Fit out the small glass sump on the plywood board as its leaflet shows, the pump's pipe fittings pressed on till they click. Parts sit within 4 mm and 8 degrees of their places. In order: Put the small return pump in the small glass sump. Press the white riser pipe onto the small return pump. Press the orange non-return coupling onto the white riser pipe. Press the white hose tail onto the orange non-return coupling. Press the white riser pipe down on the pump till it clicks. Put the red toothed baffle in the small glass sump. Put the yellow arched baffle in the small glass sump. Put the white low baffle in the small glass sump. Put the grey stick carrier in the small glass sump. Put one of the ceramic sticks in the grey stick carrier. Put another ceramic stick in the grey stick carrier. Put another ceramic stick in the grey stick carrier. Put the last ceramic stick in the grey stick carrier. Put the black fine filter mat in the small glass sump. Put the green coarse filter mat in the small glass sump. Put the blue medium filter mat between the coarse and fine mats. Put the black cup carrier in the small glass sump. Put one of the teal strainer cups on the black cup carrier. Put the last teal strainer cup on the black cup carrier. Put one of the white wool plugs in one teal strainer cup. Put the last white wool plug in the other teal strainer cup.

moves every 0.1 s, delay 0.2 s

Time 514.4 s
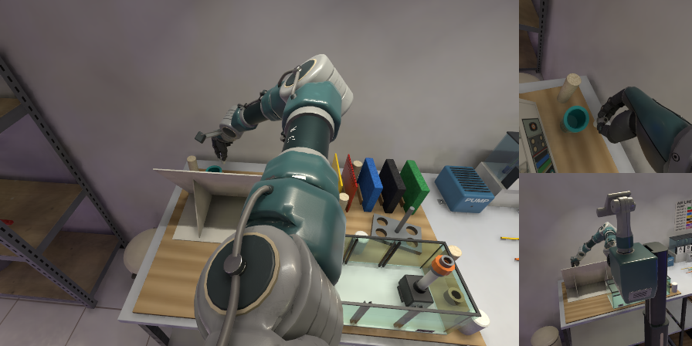C544 R466646424500600503444498583008t516534624i523556625m506559626r490543556l478542551e527552351 E417544

R473486480500481501500
R473487480500481500500
R473487480501481500500
R473487480501481500500
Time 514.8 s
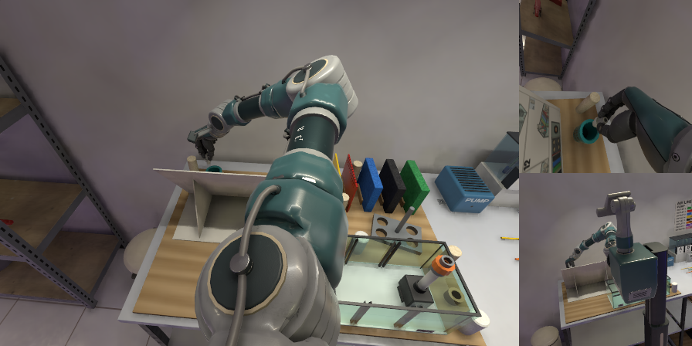C544 R455640416499600503423498564009t515534624i523555625m507559626r490543556l478542551e528553351 E417544

R473487480500481500500
R472487480500481500500
R471487479500482500500
R471486479500482501500
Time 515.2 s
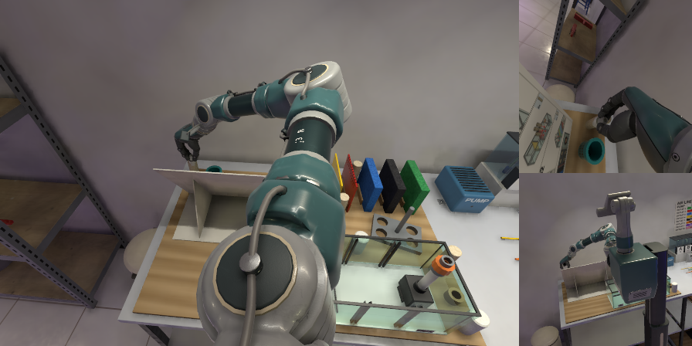C544 R443635408499600503409497541009t516534624i523555625m507559626r490543556l478542551e526555351 E417544

R469485477500481501500
R470485478501483500500
R472487480501486500500
R478489484500490500500
